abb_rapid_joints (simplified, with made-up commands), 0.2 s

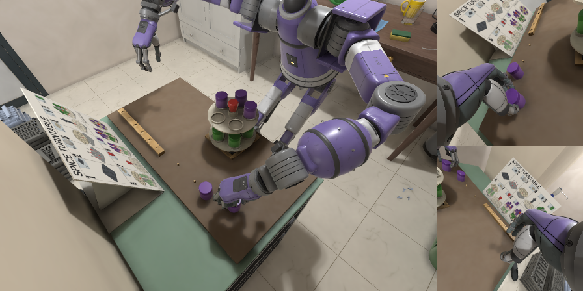R joints 145 75 -97 111 90 -65 17, 523 -288 204, 0 0 -100, 93 37 0, 50, tips 15 15 125, 24 79 126, 6 79 125, -10 40 66. L joints 123 51 -98 72 111 -49 -33, 644 254 61, 0 0 -100, -70 71 0, 36, tips 15 -19 125, 24 -70 126, 7 -71 126, -10 -41 66. Torso joints 309. Base. Camera 845 431 652, -41 -47 -79, -73 68 -3
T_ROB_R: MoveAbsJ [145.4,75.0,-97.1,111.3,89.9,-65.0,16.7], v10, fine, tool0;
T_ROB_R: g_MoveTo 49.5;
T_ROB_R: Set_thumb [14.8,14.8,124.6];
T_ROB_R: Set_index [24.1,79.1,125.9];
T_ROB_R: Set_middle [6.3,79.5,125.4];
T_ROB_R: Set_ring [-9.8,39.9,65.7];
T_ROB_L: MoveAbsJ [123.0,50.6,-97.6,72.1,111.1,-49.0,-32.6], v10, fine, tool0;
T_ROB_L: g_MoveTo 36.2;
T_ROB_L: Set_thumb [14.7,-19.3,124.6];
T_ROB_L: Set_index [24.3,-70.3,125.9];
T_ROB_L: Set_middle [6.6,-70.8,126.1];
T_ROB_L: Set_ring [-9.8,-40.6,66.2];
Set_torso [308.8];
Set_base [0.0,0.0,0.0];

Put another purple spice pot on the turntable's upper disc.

T_ROB_R: g_MoveTo 49.7;
T_ROB_R: Set_thumb [14.9,14.9,124.6];
T_ROB_R: Set_index [24.1,78.8,126.0];
T_ROB_R: Set_middle [6.3,79.0,125.4];
T_ROB_R: Set_ring [-9.8,40.3,65.4];
T_ROB_L: MoveAbsJ [123.1,50.7,-97.6,72.1,111.1,-49.1,-32.5], v10, fine, tool0;
T_ROB_L: g_MoveTo 19.6;
T_ROB_L: Set_thumb [15.7,-32.1,122.7];
T_ROB_L: Set_index [23.2,-65.8,124.9];
T_ROB_L: Set_middle [6.6,-65.7,124.0];
T_ROB_L: Set_ring [-9.8,-40.6,63.2];
Set_base [-0.2,0.2,0.0];
